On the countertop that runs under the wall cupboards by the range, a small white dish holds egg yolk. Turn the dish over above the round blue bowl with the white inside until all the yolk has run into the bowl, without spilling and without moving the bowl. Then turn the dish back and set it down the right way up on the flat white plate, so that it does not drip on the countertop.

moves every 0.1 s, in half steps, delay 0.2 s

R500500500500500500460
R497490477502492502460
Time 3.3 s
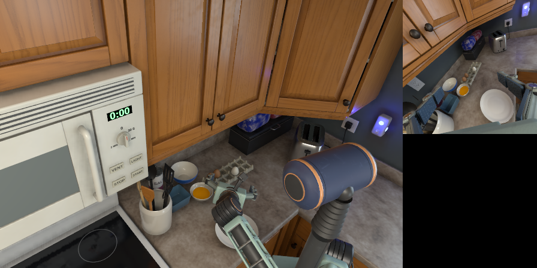C536 R535697445519545587596511474138e572690318

R490476442501482508460
R484464413501472510460
R477460404503468508460e604494462
R469456403501464506460
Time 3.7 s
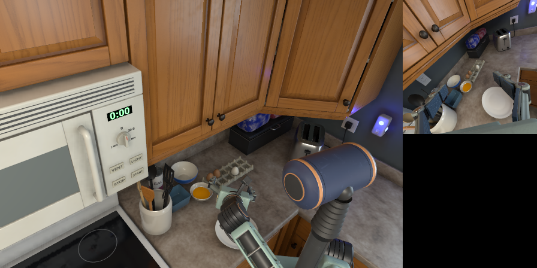C536 R533693437509545589597515483115e579690314

R462454406502464502460
R456452409502466500460
R451452413502466498468
R451446413504468499500e533496496
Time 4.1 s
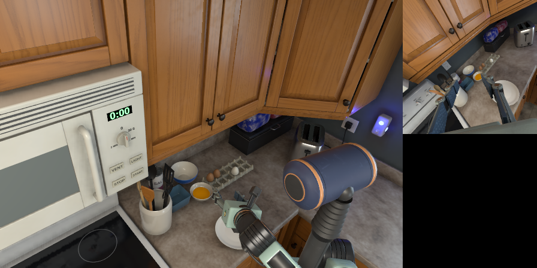C536 R526684416483544588598519510057e600688307

R453442415504470499500e518496498
R455436417504474501500e517482506
R460430422504478503500e513478508
R470422423503482506500e497492504
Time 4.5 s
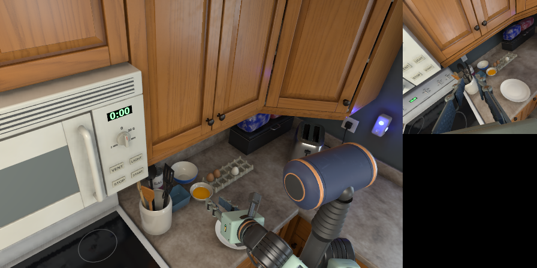C536 R515672396463542583593517533032e608687307

R476418426501484510500e491490505
R483412433498486512500e492478511
R494406443496490516500e482480512
R499402449494490517500e482476514
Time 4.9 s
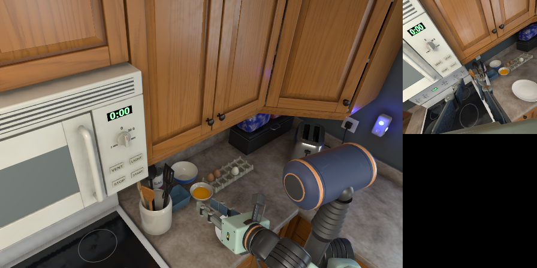C536 R509654379450538578587521545032e609683308

R503400452493490519500e479470517
R509396463491490519500e483462524
R514394474487490518500e480452532
R522392487483490520500e487444539
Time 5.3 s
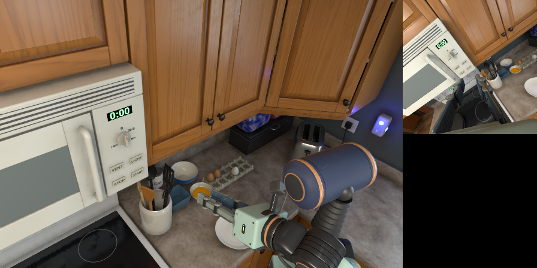C536 R509633367440535572580534550032e605677311

R529390498483488522500e504434547
R537398513481488520500e519430553
R546402531477490519500e526426560
R554418548473492519500
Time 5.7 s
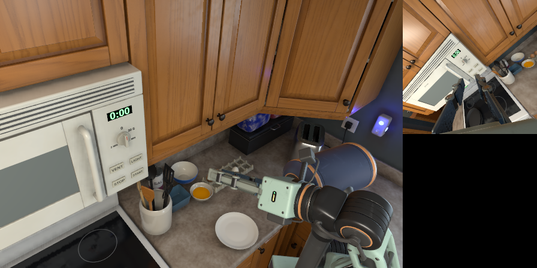C536 R514609364430534563569551551032e602665320

R560434561472494516500
R567458572470496512500
R570488580469500508500
R567514584469502504500
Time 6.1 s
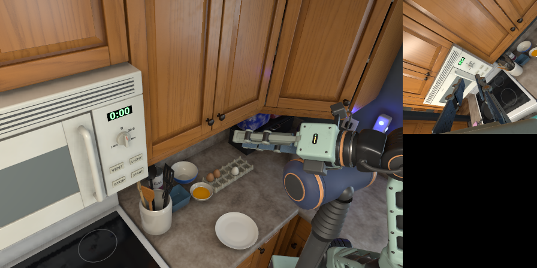C536 R526592375422536551560568542032e609650333

R561534583469504502500e538488517
R553550584468504500500e535494511
R549560583468504500500e527496506
R540568580469504502500e522500503
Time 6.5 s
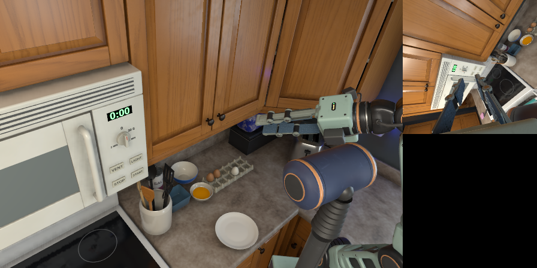C536 R541596393421545542557578524032e618646339

R532574577469504502500e520500505
R524578576471504504500
R520584575471504506500
R513586570471502506500
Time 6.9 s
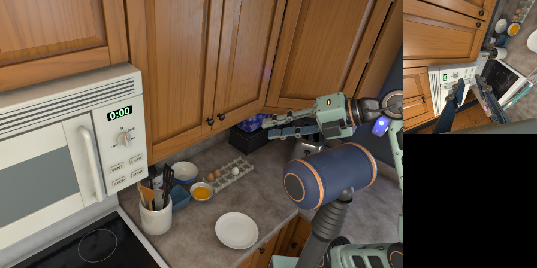C536 R550611410420551532555583504032e623645340

R507590568471502506500
R501590565473504506500
R498594560473504508500
R496596558473504508500
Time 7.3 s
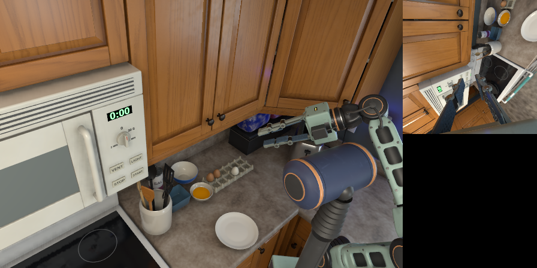C536 R552630426417552521550585484032e625644342

R494596560473504508500
R490598557473506508500
R488598555475508509500
R488598555477512509500
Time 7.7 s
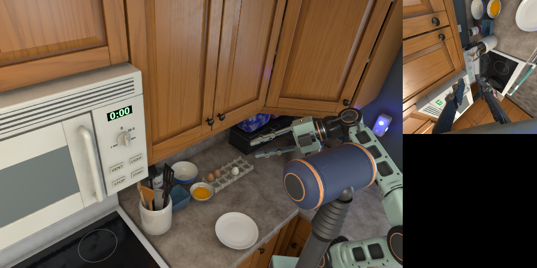C536 R551650439414549512543583465032e625641347

R490598555477514507500
R492598555477516507500
R492598555479518505500
R495600554479520505500
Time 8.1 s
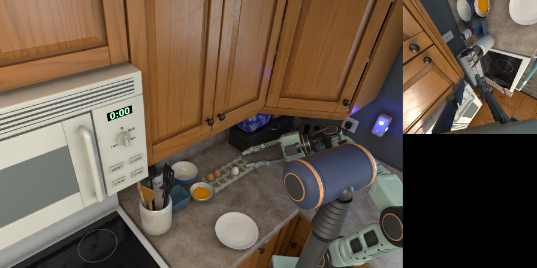C536 R548672452411545511533578447032e624636357

R497598554479522503500
R497598554480524501500
R497598552482524502500
R493600552482524500500
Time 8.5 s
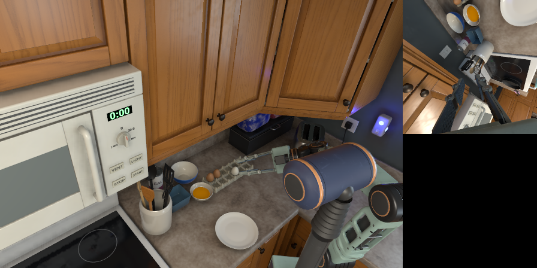C536 R547693464411543517520569431032e621632370

R491600551482526498500
R485598550482528498500
R481596550484528496500
R475596553485528494500
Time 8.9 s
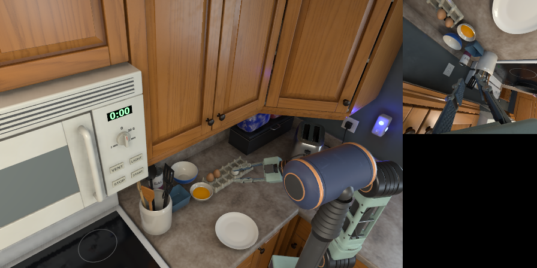C536 R546715476415546527506558419032e618630388

R469592550487530490500
R462582539489528488500
R462562525492524487500
R474538513493518489500
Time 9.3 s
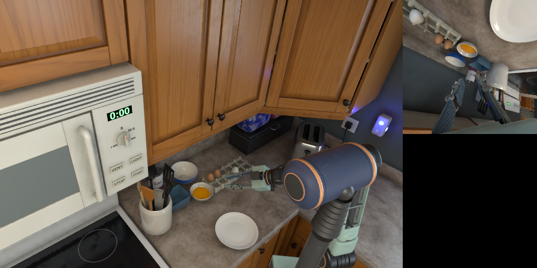C536 R540736487424553538490549413032e613631407

R487512504
hold
hold
hold
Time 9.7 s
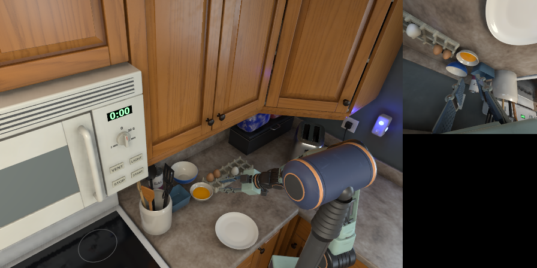C536 R535743490432559543484546412032e609633413

hold
hold
R498498500
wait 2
R496502499500500498500
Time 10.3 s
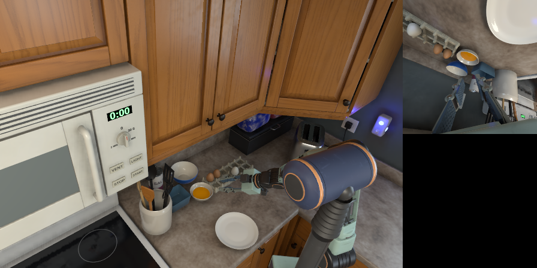C536 R535743490432559543484546413032e609633413

R478518497497504494500
R460536495492510487500
R448552495491514481500
R448560499489516478500
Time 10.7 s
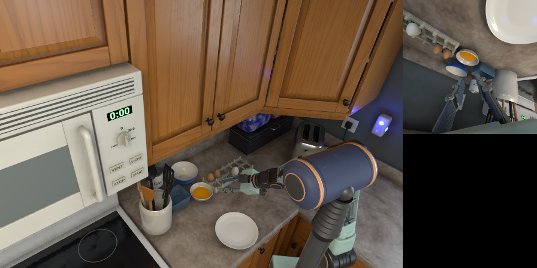C536 R533744489433561543484545412032e608633414

R449566505487518476500
R454564514489518478500
R455564518492512483500
R462562525495506489500
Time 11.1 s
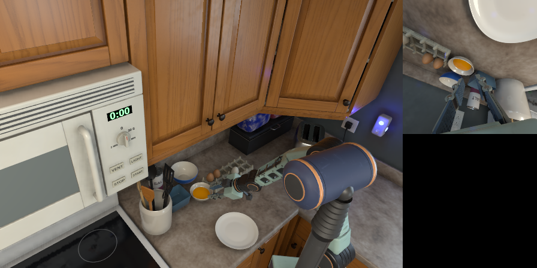C536 R522757490449574544480540411032e595638419

R470556526
R475546523500502500500
R481534520
R486524514
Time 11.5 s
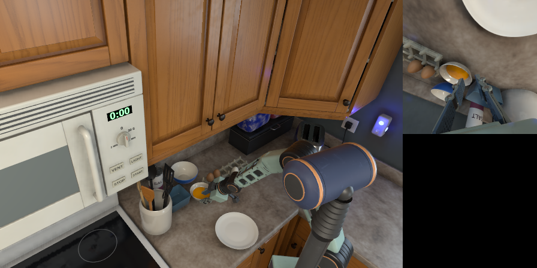C536 R513770495458580543478537410032e578646425

R493514507
hold
hold
hold
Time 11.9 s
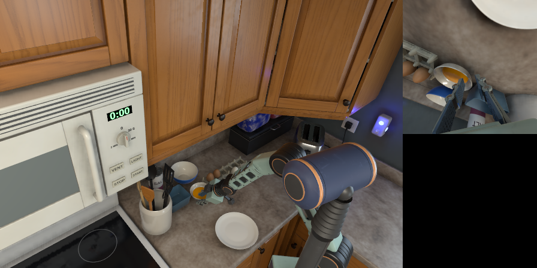C536 R510776498458580543477537410032e573651428

hold
hold
R502500500
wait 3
R500500500500500500468
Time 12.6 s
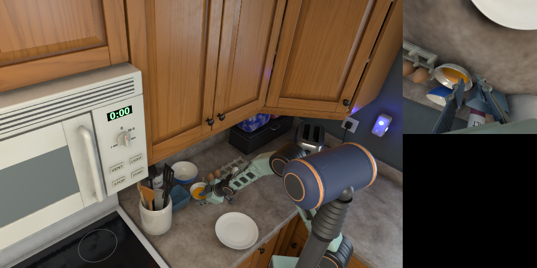C536 R510776498458580544477537410032e573651428

hold
hold
hold
hold
hold
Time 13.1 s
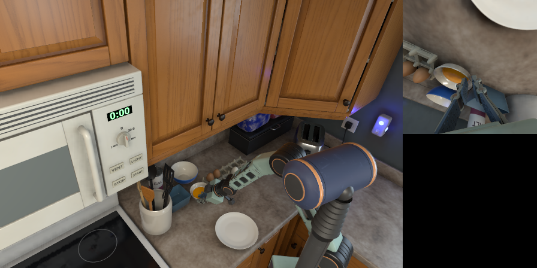C536 R510776498458580544477537410007e573651428

R500490500
R500472500
R498450502
R495432503
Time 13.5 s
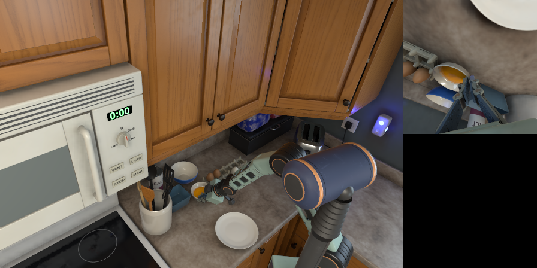C536 R510776498458580543477537410004e574651428

R494426503500494500500
R491422505500484502500
R482424512500476502500
R469430518500468502500
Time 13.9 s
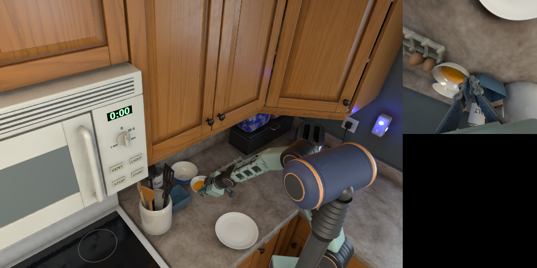C536 R509763498458580543479537410004e582645426

R452452524500464502500
R441484532502466502500
R439512532501472504500
R448528523502480502500
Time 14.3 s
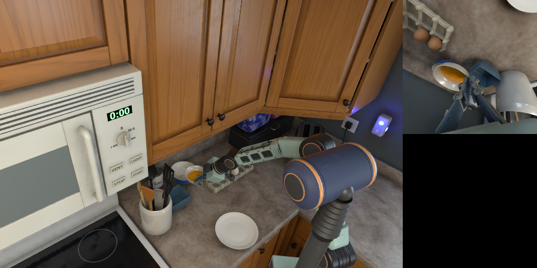C536 R503749501450580532499537407004e599645438

R465526517502486502500
R475522509502490502500
R485516506
R494506501
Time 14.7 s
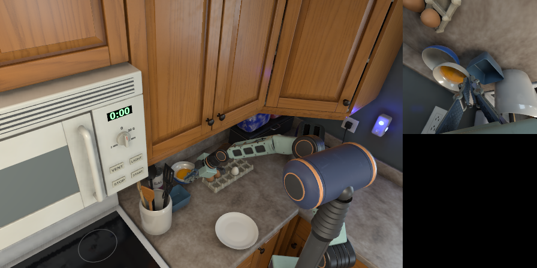C536 R492753507445580523515537408004e598657452

hold
hold
hold
R500500500
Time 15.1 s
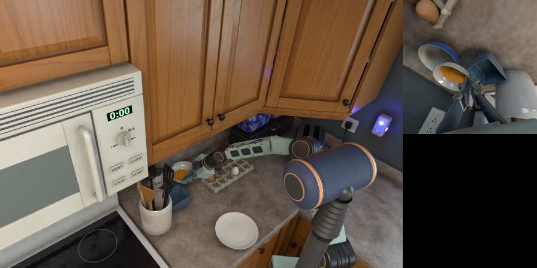C536 R490755508444580523516537409004e597659454

hold
hold
hold
hold
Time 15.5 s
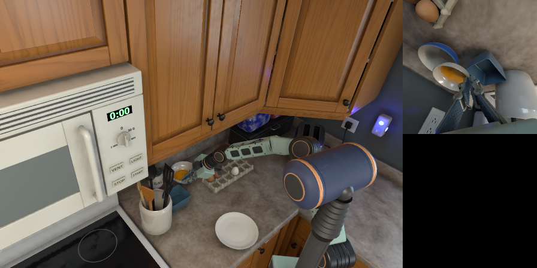C536 R490755508444580523516537409004e597659454

hold
hold
hold
hold
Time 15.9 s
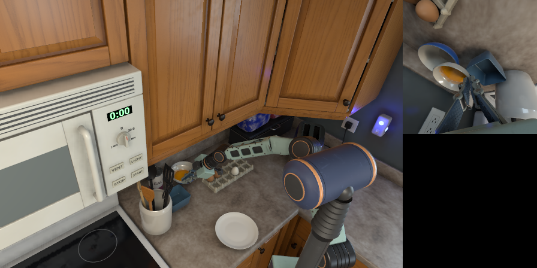C536 R490755508444580523516537409004e597659454

hold
R500498500500500502500
R492494501491508505500
R483490504485518508500
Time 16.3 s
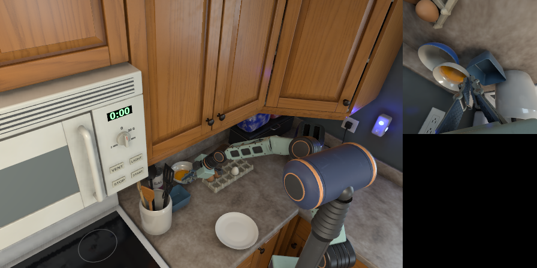C536 R490755508444580523516537409004e597659454

R477486505480524511500
R475484507480528513500
R478484511480528515500
R478484513482528516500
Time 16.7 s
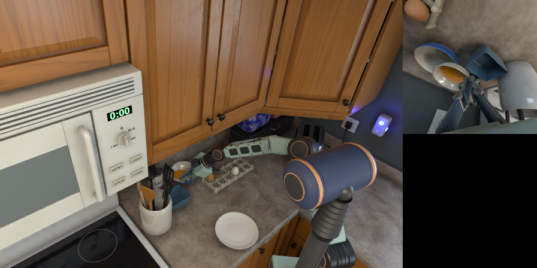C536 R487753509442579521504528404004e596661455

R480486515483530518500
R482486516483530518500
R484486516485530518500
R487488518485530520500
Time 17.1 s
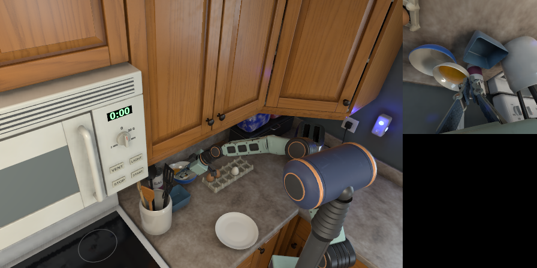C536 R482750512437575522480512403004e594662455

R487488518487528520500
R489488521487528520500
R491488519487528522500
R495488520489528523500
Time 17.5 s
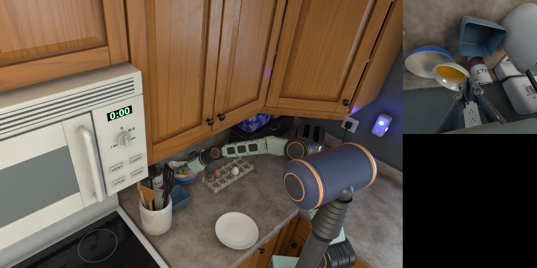C536 R479747516432568528458496409004e593662455

R497486522491528523500
R499484522493528525500
R501486520492526527500
R503486521492524527500
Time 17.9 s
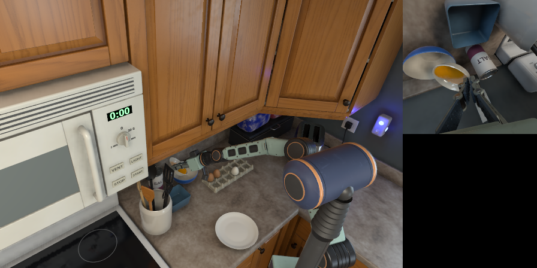C536 R478745520428558537443479421004e594662455

R505486521494524529500
R508486517496524530500
R512486516496522532500
R514486514497520534500
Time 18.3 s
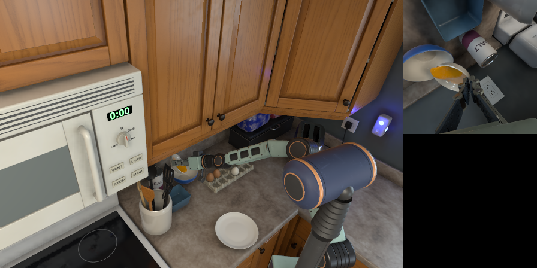C536 R478742525425545549435462435004e597664458

R516490512499518534500
R517490508499516534500
R522490505501514534500
R526492504503512535500
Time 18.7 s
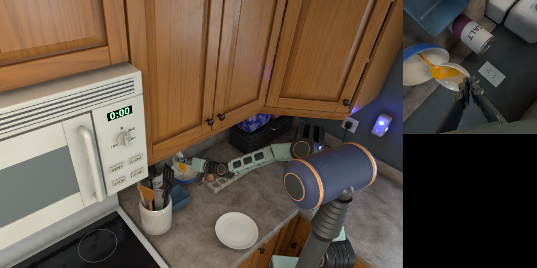C536 R482739528424527559437444446004e604671465

R526494502503512537500
R527494498503510539500
R529496496503508539500
R531496496505508537500
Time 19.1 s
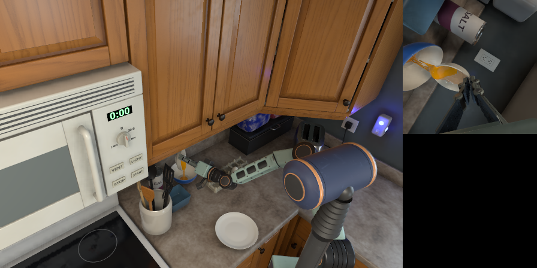C536 R487738529426506567449429451004e610684473

R529500496505506535500
R527502494505504535500
R525504495506502531500
R521504497505502525500
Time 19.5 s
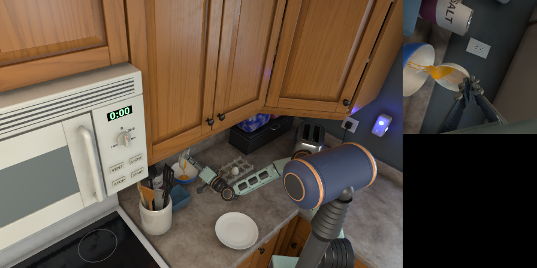C536 R494737528431484571468419451004e614699478

R512502498502502514500
hold
hold
hold
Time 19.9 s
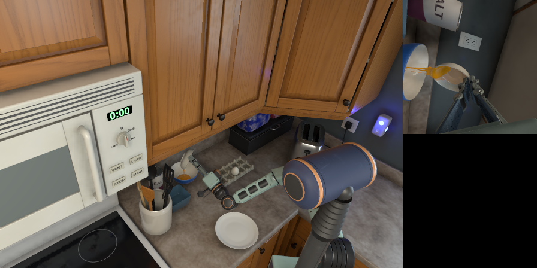C536 R498738527437470571482416449004e615710480

hold
hold
hold
hold
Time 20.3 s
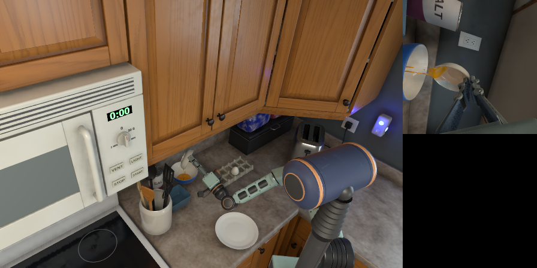C536 R498738527437470571482416449004e615710480

hold
hold
hold
hold
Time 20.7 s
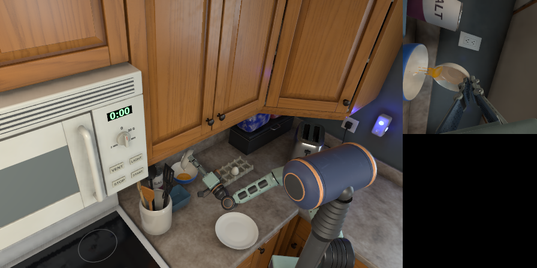C536 R498738527437470571482416449004e615710480

hold
hold
hold
hold
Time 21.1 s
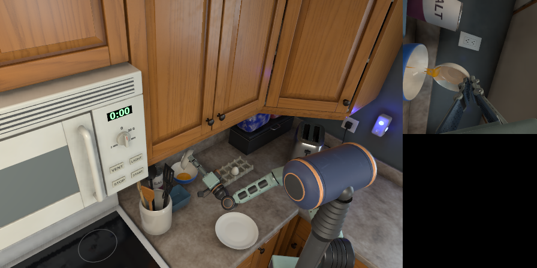C536 R498738527437470571482416449004e615710480

hold
hold
hold
hold
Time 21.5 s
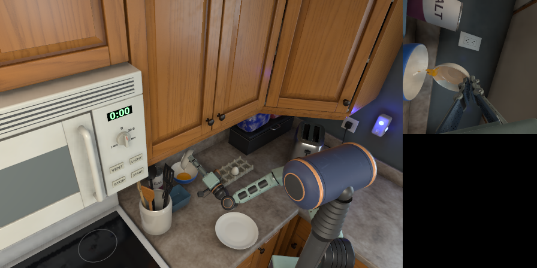C536 R498738527437470571482416449004e615710480

hold
hold
hold
hold
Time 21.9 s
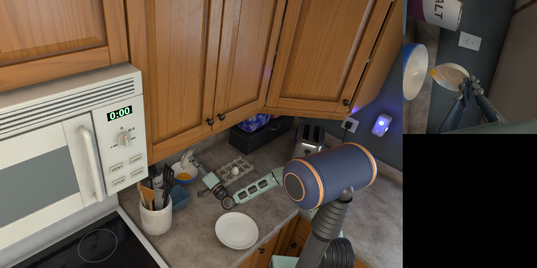C536 R498738527437470571482416449004e615710480

hold
hold
hold
hold
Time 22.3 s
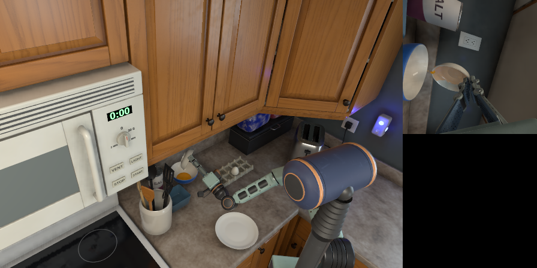C536 R498738527437470571482416449004e615710480

hold
hold
hold
hold
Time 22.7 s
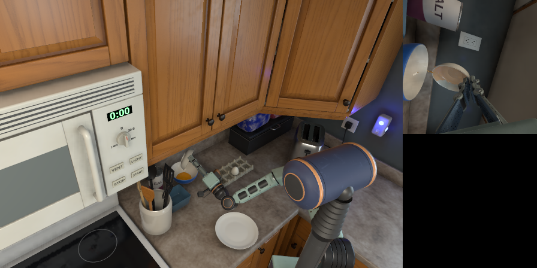C536 R498738527437470571482416449004e615710480

hold
hold
hold
hold
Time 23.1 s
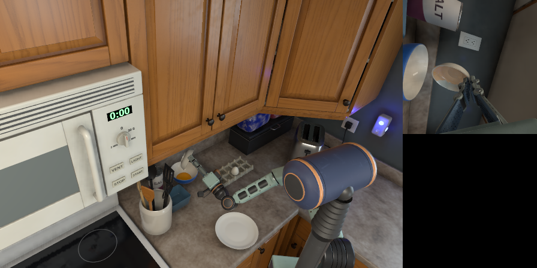C536 R498738527437470571482416449004e615710480

hold
hold
hold
hold
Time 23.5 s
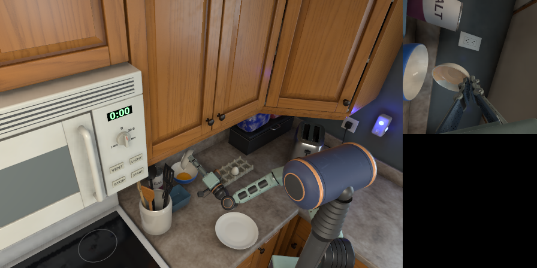C536 R498738527437470571482416449004e615710480

R488496502500498488500
R477496505497498475500
R473494504494496467500
R471496504495496463500
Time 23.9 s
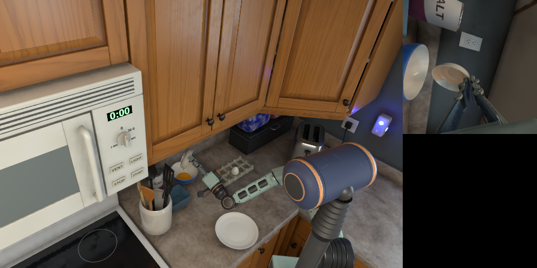C536 R497738527435473571479416449004e615708480

R469498504497494463500
R469500502497492463500
R471502504497490463500
R473504502497490463500
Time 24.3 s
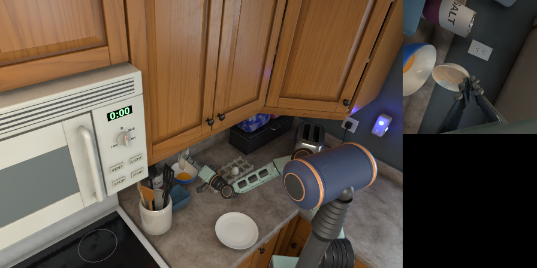C536 R491737528429493570459423451004e613692476

R474506498499488464500e478442469
R476506497499486464500e474446468
R479506493501484464500e472448466
R483508492503484466500
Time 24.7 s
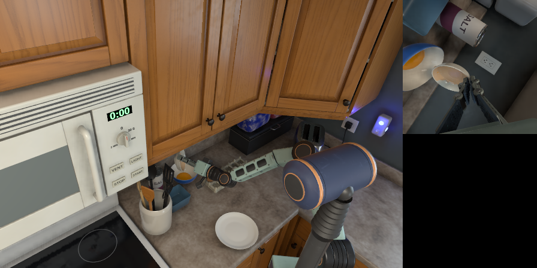C536 R484739529425516564443435449004e608678470

R485508488502482468500
R488508486504480468500
R490510483506480469500
R493510481506480471500
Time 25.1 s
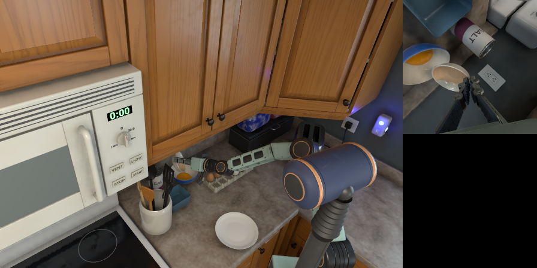C536 R480740527424536554435452441004e602668463

R496510481506476473500
R502510484508474473500
R508504487507474475500
R512500484507472477500
